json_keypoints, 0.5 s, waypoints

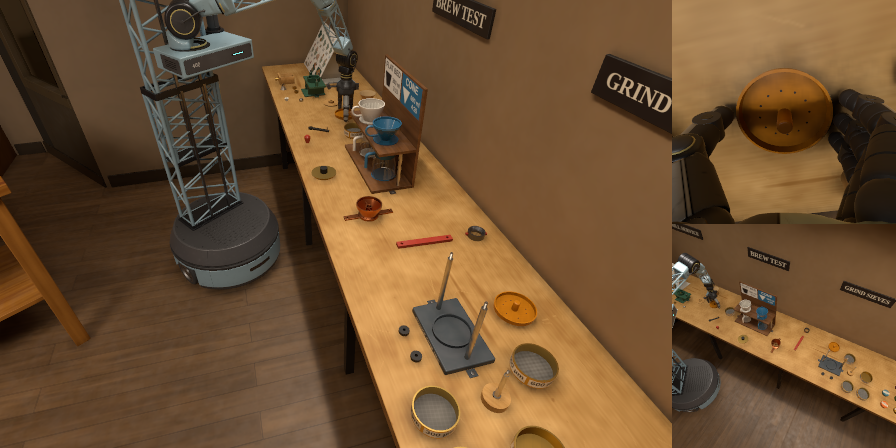R 354 654 828, -1 0 -100, -66 75 0, 124, tips 0 -74 176, 30 73 178, 0 73 178, -30 73 178. Base. Camera 1692 -919 1738, -52 58 -63, 75 67 0
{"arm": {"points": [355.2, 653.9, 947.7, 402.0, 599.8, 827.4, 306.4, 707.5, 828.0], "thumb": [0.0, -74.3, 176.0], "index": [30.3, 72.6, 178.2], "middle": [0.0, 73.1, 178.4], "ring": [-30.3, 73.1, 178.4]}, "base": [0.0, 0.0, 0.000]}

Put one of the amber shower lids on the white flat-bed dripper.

{"arm": {"points": [354.7, 653.7, 945.7, 400.7, 601.6, 825.5, 307.7, 705.7, 825.8], "thumb": [0.0, -76.1, 176.0], "index": [30.3, 51.5, 178.2], "middle": [0.0, 68.9, 178.4], "ring": [-30.3, 51.9, 178.4]}, "base": [0.0, 0.0, 0.001]}
